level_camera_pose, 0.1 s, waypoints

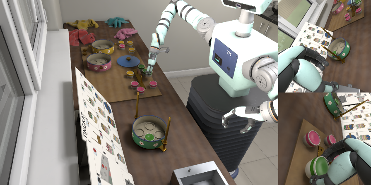R 101 725 1114, -17 99 4, -24 0 -97, 38, tips 13 12 104, 18 62 105, 4 62 105. L 346 522 491, -8 100 5, 86 9 -50, 38, tips 13 -14 104, 18 -65 105, 4 -65 105. Base. Camera 796, 3 62 78, 100 -5 0
R525681529483599504476500403038t500500500i500500500m500500500 L586630373492600505586509450038t500500500i500500500m500500500 B500500500

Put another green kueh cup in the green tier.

R525671524483599504475500403023t501511498i500493499m500495498 L586630373492600504587509451038 B500501500
